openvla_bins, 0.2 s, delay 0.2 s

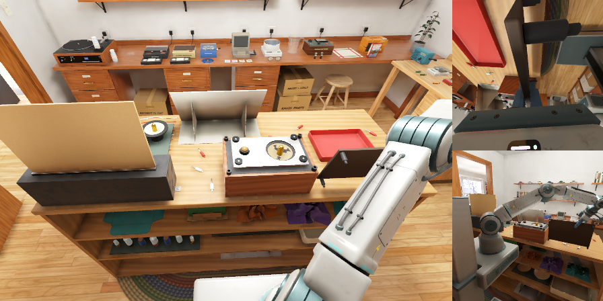R 573 7 724, -50 50 71, 5 83 -55, 9. Base. Head -3 45. Camera 737, 0 -71 -70

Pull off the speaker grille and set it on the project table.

127 133 133 128 128 128 0 128 128 128 128 128
